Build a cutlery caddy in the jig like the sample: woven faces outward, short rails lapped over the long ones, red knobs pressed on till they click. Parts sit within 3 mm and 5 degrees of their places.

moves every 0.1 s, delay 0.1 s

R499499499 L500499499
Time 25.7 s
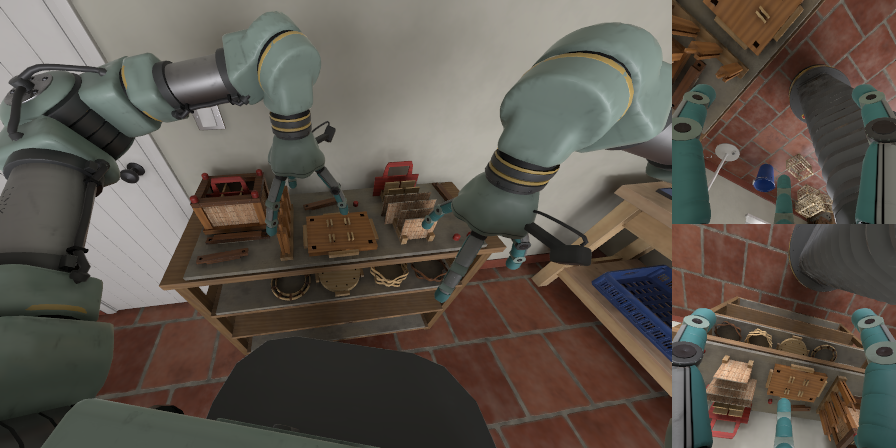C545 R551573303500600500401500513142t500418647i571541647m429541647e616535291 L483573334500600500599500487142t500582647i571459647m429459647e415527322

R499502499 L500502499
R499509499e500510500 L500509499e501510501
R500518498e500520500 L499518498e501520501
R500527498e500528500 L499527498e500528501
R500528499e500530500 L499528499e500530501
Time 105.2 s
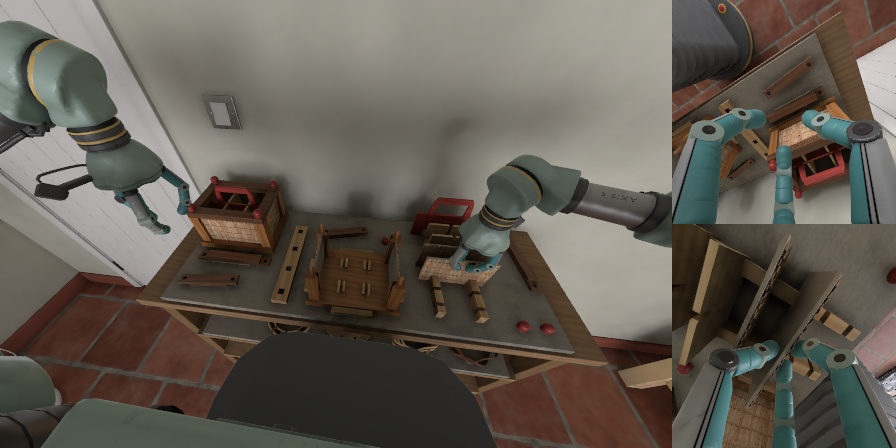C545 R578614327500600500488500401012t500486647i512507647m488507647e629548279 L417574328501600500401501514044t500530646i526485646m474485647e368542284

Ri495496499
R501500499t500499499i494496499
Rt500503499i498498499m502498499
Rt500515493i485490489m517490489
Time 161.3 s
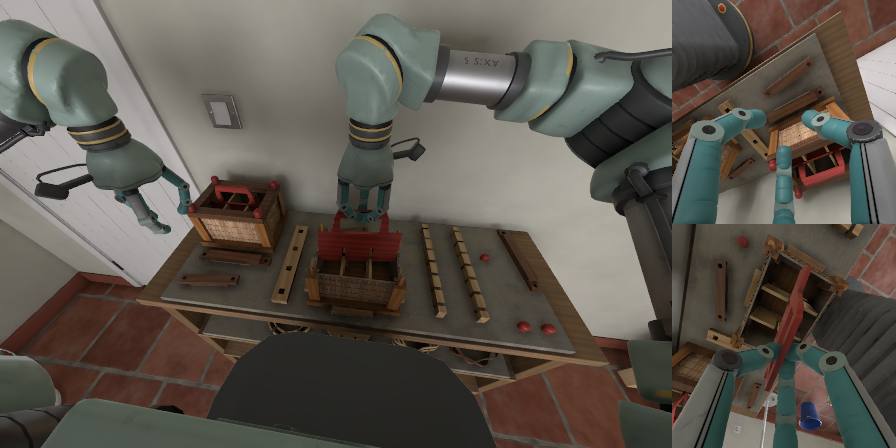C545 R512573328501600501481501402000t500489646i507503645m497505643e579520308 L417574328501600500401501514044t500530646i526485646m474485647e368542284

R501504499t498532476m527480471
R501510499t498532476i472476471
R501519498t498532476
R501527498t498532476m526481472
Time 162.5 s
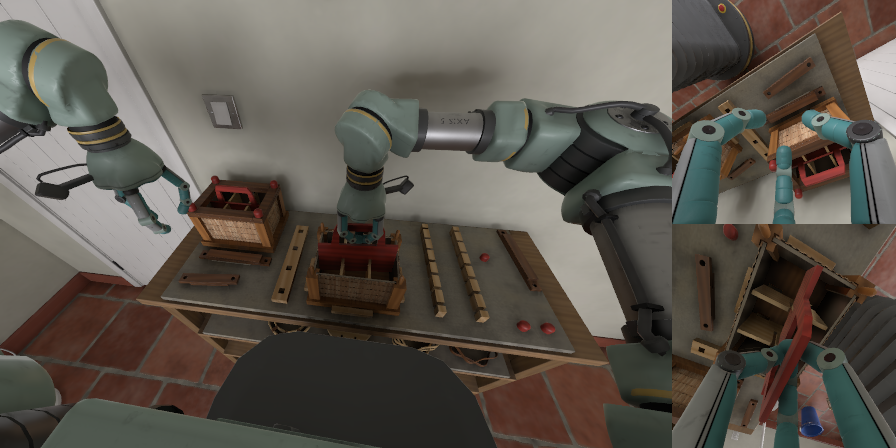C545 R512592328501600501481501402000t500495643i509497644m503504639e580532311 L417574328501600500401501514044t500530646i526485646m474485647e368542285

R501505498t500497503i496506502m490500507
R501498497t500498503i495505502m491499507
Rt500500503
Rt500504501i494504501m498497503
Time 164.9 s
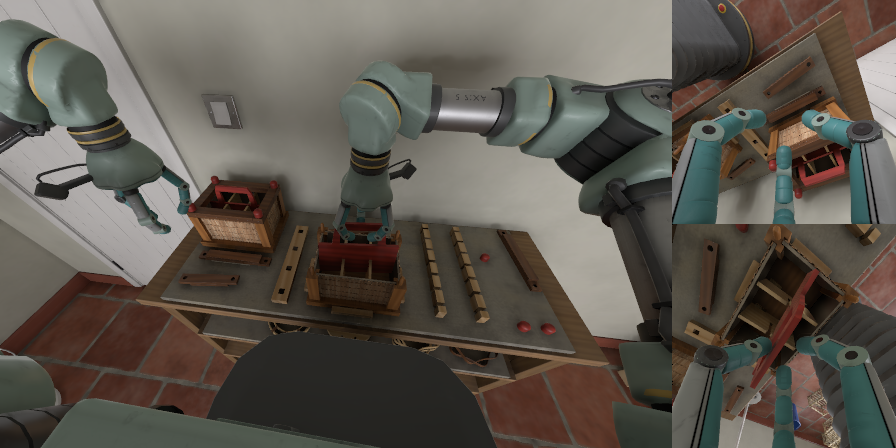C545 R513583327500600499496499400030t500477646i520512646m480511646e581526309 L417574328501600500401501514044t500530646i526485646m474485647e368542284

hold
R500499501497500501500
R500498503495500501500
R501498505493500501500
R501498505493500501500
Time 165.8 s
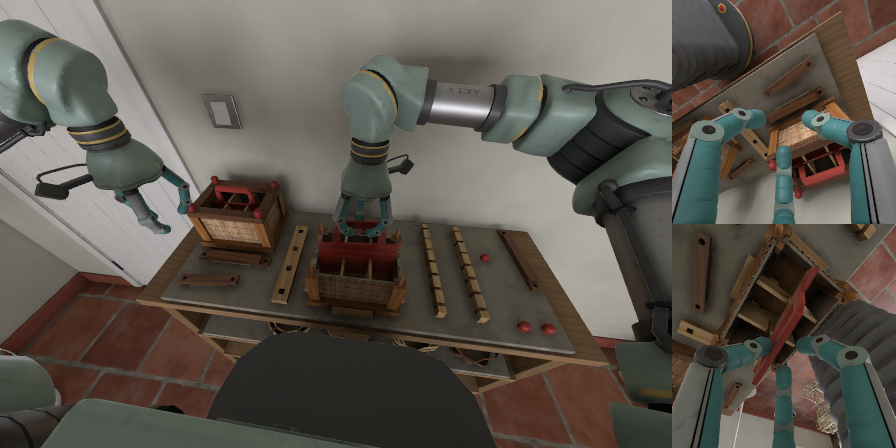C545 R513582328498599490496490401030t500477646i520512646m480511646e580527310 L417574328501600500401501514044t500530646i526485646m474485647e368542284

R501499499t500504500i496498500m503498500
hold
Rt500504500i496498500
Rt500504500i496498500m503498500
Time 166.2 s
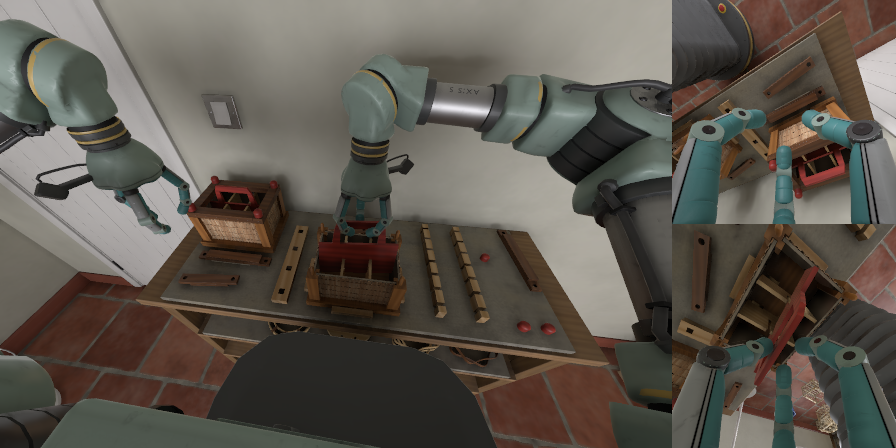C545 R513582329498599490496490401026t500480646i518511646m482510646e580527310 L417574328501600500401501514044t500530646i526485646m474485647e368542284

Rt500504500i496498500m503498500
Rt500504500i496497500m503498500
Rt500504500i496497500m504498500
Rt500504500i496497500
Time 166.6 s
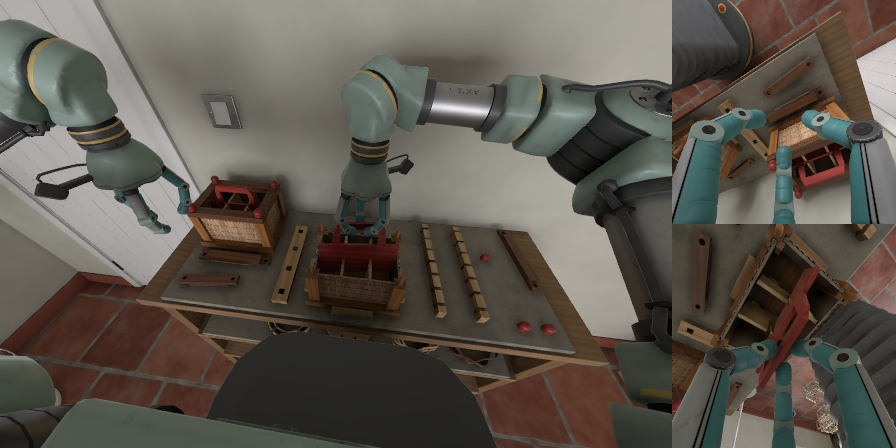C545 R513582329498599490496490401017t500484646i514508646m485508646e580527310 L417574328501600500401501514044t500530646i526485646m474485647e368542284

Rt500504500i496498500m504498500
Rt500499500i496498500m504498500
Ri499500500
Ri501500500m504497500
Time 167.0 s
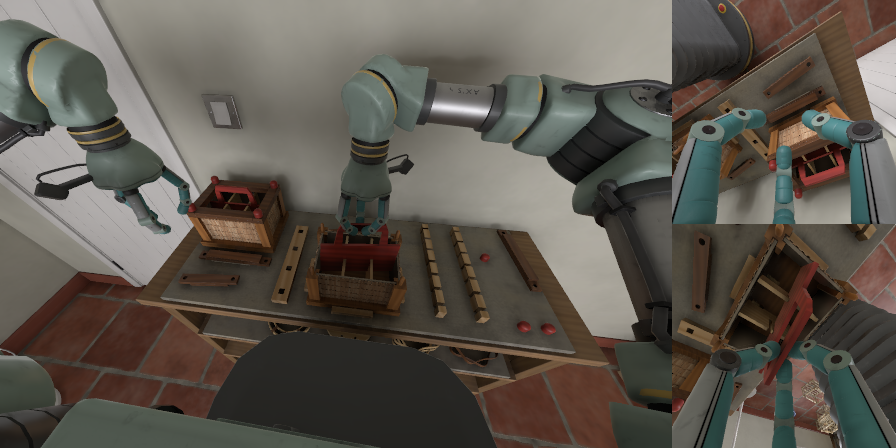C545 R513582329498599490496490401010t500487647i510506647m488507647e580527310 L417574328501600500401501514044t500530646i526485646m474485647e368542284

Rm504497500
Ri501500500m504497500
Rm505497500
Rt500505498i493496496m507495496
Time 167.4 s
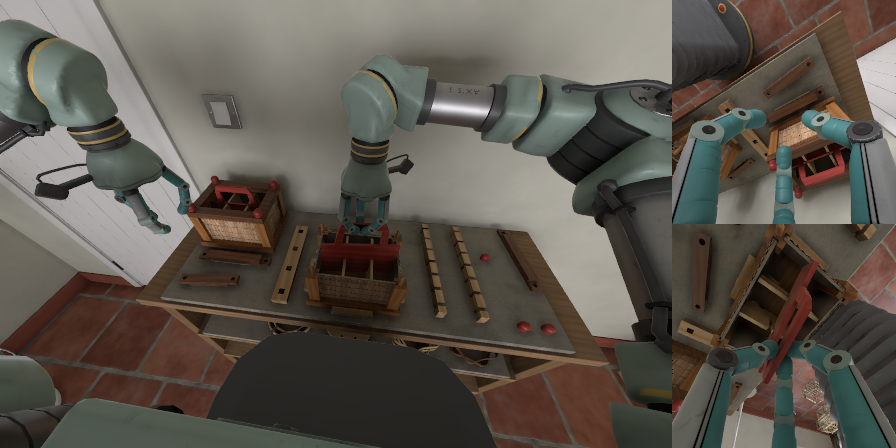C545 R513582329498599490496490401009t500484647i510506647m492505647e580527310 L417574328501600500401501514044t500530646i526485646m474485647e368542284

Rt500517491i478487485m521487484
Rt500528482i468481471m531481469
Rt500530479i467481467m533480464
Rt500529480i468482468m533480465
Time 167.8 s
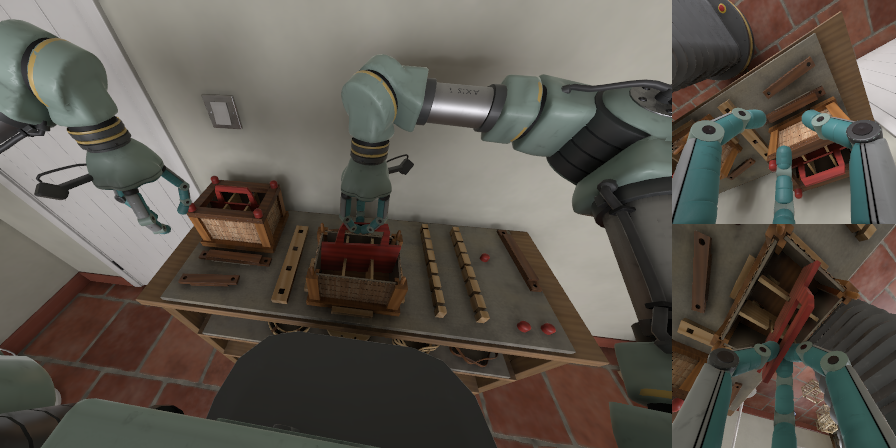C545 R513582329498599490496490401001t500487646i506503644m496503646e580527310 L417574328501600500401501514044t500530646i526485646m474485647e368542284

Ri468482469
Rm532480466
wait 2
R500497498501501499500
R499495498502504498500
R496494498503507496500
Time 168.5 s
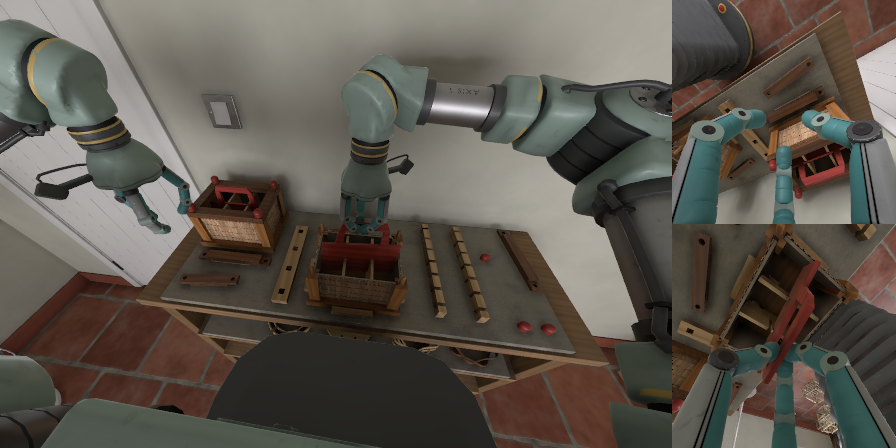C545 R513582329498600490496490401000t500488645i506503644m496503645e580527310 L417574328501600500401501514044t500530646i526485646m474485647e368542284

R494495497504509496500
R494497497505509496500
R495498497505508496500
R497498498504506497500
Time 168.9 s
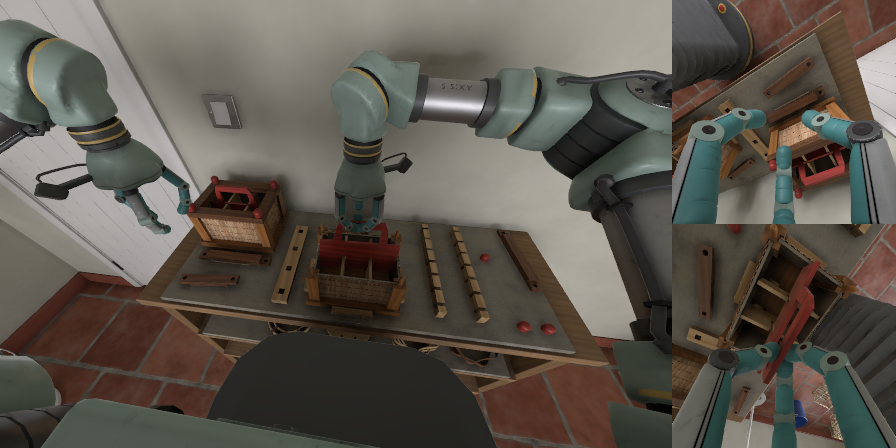C545 R511581328502600494487495401000t500488645i506503644m496503645e577525310 L417574328501600500401501514044t500530646i526485646m474485647e368542284

R498498498502505498500
hold
hold
hold
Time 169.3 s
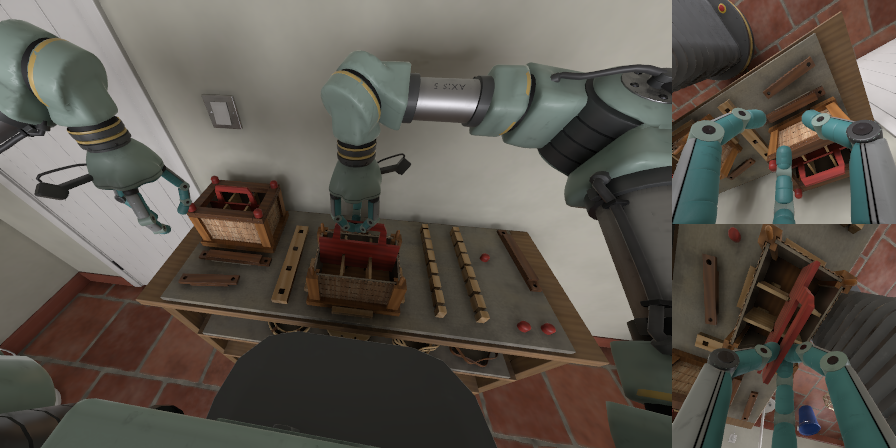C545 R510581328505600497480498402000t500488645i506503644m496503645e575524310 L417574328501600500401501514044t500530646i526485646m474485647e368542284

hold
R500500498
R500501499500500499500
R500503499
R501504499
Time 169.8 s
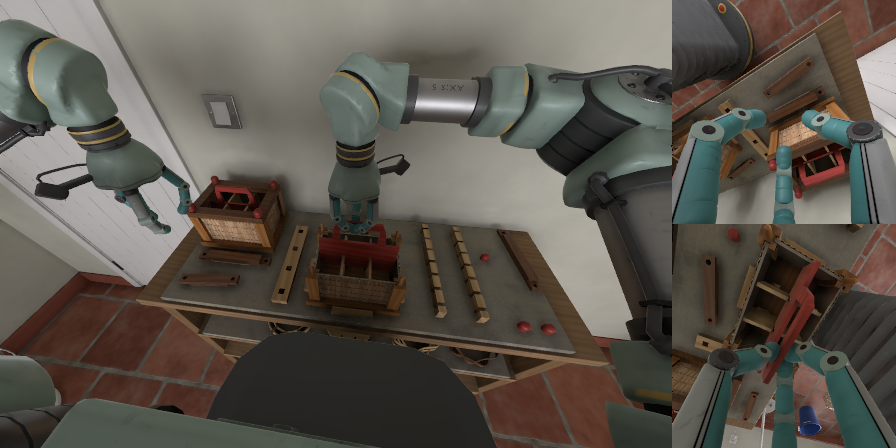C545 R510582328505600497480498402000t500488645i506503644m496503645e574524310 L417574328501600500401501514044t500530646i526485646m474485647e368542284

R501505498
R501505498
R501505498
R501505499
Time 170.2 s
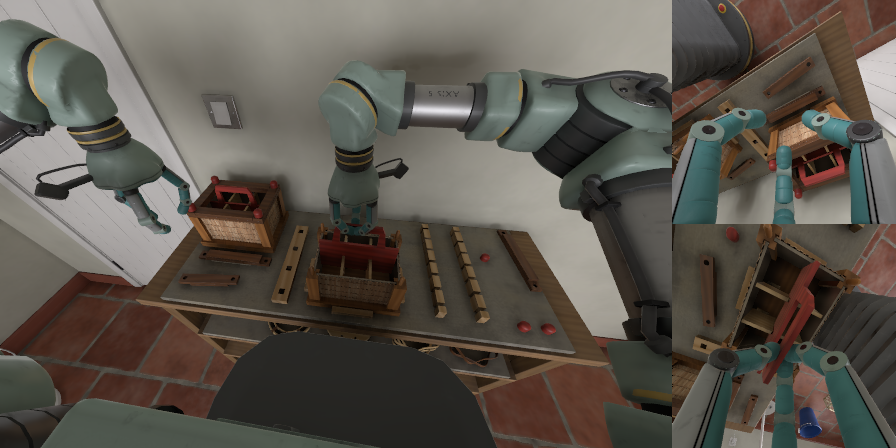C545 R510584328506600497480499402000t500488645i506503644m496503645e574525311 L417574328501600500401501514044t500530646i526485646m474485647e368542284

R501506499
R501506499
R501506498
R501505498
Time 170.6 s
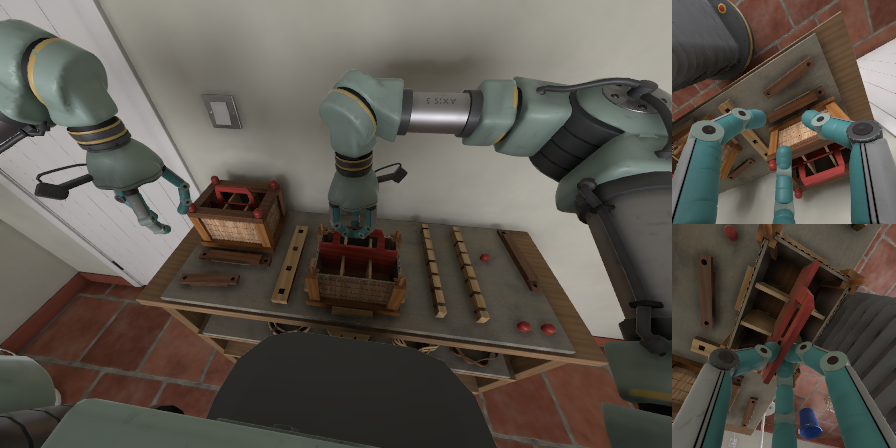C545 R510586328506600497480498402000t500488645i506503644m496503645e574526311 L417574328501600500401501514044t500530646i526485646m474485647e368542284

R501505498
R501505499
R501506499
R501506499
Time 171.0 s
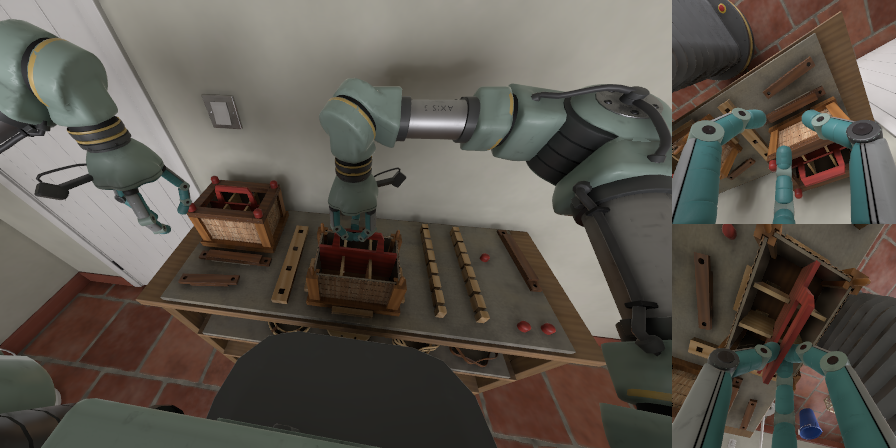C545 R510588328506600497480498402000t500488645i506503644m496503645e574528312 L417574328501600500401501514044t500530646i526485646m474485647e368542284

R501506498
R501505498
R501505498
R501505499
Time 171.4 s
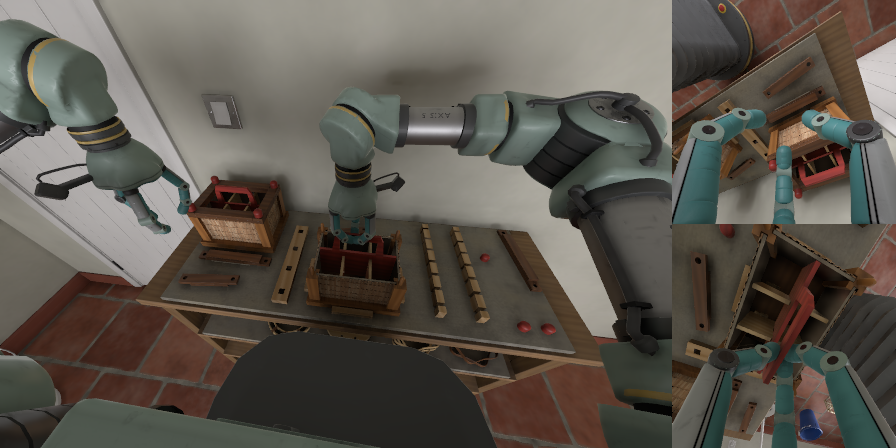C545 R510591328506600497480498402000t500488645i506503644m496503645e574530312 L417574328501600500401501514044t500530646i526485646m474485647e368542284

R501505499
R501505499
R501505498
R501505498
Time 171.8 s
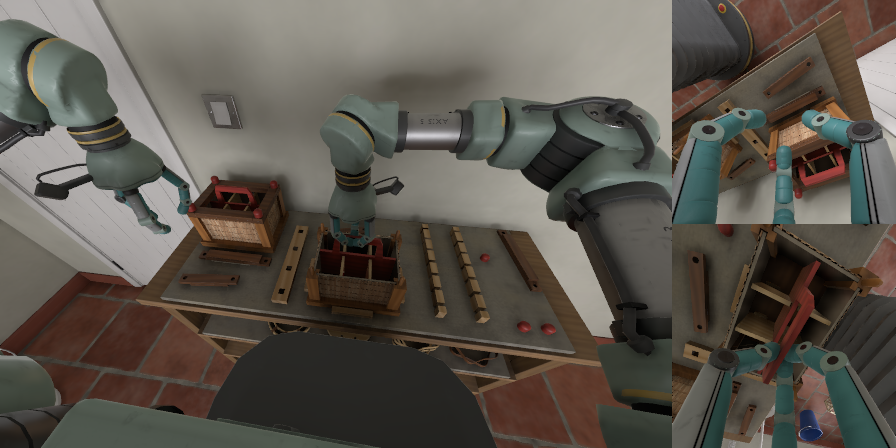C545 R510593328506600497480498402000t500488645i506503644m496503645e574531312 L417574328501600500401501514044t500530646i526485646m474485647e368542284

hold
R501501499
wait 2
Rt500515492i482490487m519489486
Rt500499500i499500500m501500500
